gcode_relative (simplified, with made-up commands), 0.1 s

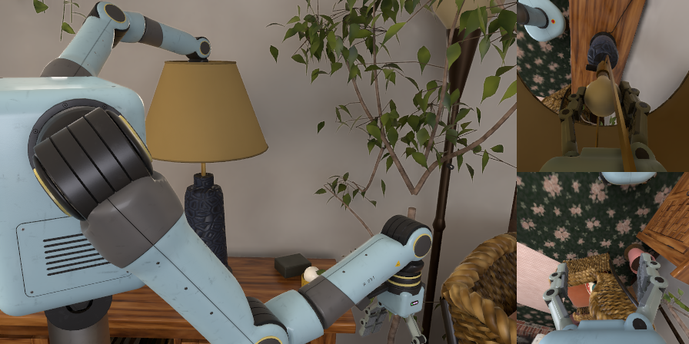R 514 -241 270, -1 0 -100, 0 100 0, 104. L 472 609 583, 4 -2 -100, 38 93 0, 55. Camera -44 -745 812, 46 85 -27, 88 -47 1

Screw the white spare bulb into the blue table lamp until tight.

T2 G91 G1 X0.0 Y0.0 Z0.0 A0.0 B0.0 C0.6 S52.3
